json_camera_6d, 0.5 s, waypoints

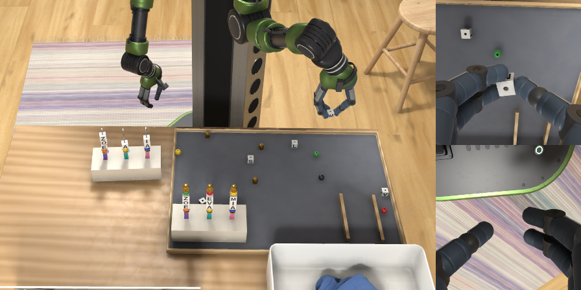R -243 -167 2338, -3 68 73, -62 56 -55, 27, tips 0 -23 145, 12 22 147, -12 22 147. L 293 -89 1622, -2 68 73, 100 6 -3, 7, tips 0 13 145, 12 -9 145, -12 -13 147. Base. Camera 2102, 2 -68 -73
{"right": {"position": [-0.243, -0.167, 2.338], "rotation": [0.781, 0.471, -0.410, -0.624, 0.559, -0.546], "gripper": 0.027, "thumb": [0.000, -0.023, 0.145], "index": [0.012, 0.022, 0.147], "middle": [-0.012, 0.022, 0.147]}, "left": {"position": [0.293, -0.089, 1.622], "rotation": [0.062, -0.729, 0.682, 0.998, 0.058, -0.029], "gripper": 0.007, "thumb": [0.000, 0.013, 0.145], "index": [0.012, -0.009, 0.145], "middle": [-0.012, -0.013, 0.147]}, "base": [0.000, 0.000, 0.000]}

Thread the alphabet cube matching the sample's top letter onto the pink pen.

{"right": {"position": [-0.244, -0.167, 2.338], "rotation": [0.781, 0.473, -0.407, -0.623, 0.559, -0.547], "gripper": 0.027, "thumb": [0.000, -0.024, 0.146], "index": [0.012, 0.021, 0.147], "middle": [-0.012, 0.021, 0.147]}, "left": {"position": [0.164, -0.092, 1.593], "rotation": [0.456, -0.643, 0.615, 0.890, 0.344, -0.301], "gripper": 0.000, "thumb": [0.000, 0.007, 0.143], "index": [0.012, -0.007, 0.145], "middle": [-0.012, -0.004, 0.143]}, "base": [0.000, 0.001, 0.000]}
